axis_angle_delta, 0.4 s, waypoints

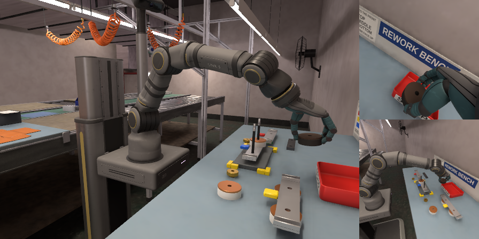R 623 -75 113, 8 31 -95, 100 0 8, 43, tips 13 10 105, 18 65 105, 3 66 105. Base. Camera 582 -698 258, -45 87 -19, 89 46 0

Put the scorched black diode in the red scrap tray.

position: 7.4 -1.9 -4.2; rotation: -0.01 -1.00 0.01 2.9; gripper: 2.8; thumb: 0.1 2.0 -0.3; index: -0.1 -1.3 -0.2; middle: 0.0 -0.8 -0.2
base: 0.0 0.0 0.0
